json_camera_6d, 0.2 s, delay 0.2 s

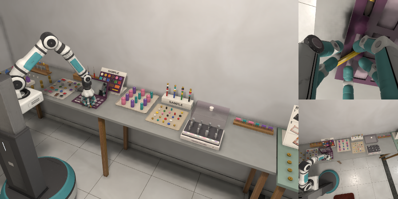R -512 34 2076, -4 84 55, 88 -23 41, 36, tips 0 -26 146, 25 -8 146, 15 21 146, -15 21 146, -25 -8 146. Base. Camera 1219, 4 -84 -55
{"arm": {"position": [-0.512, 0.034, 2.076], "rotation": [-0.465, -0.500, 0.730, 0.884, -0.225, 0.409], "gripper": 0.036, "thumb": [0.000, -0.026, 0.146], "index": [0.025, -0.008, 0.146], "middle": [0.015, 0.021, 0.146], "ring": [-0.015, 0.021, 0.146], "little": [-0.025, -0.008, 0.146]}, "base": [0.000, 0.000, 0.000]}

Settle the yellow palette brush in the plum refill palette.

{"arm": {"position": [-0.511, 0.039, 2.079], "rotation": [-0.465, -0.500, 0.731, 0.884, -0.225, 0.409], "gripper": 0.019, "thumb": [0.000, -0.016, 0.146], "index": [0.015, -0.005, 0.147], "middle": [0.009, 0.013, 0.146], "ring": [-0.009, 0.013, 0.146], "little": [-0.016, -0.005, 0.146]}, "base": [0.000, 0.000, 0.000]}
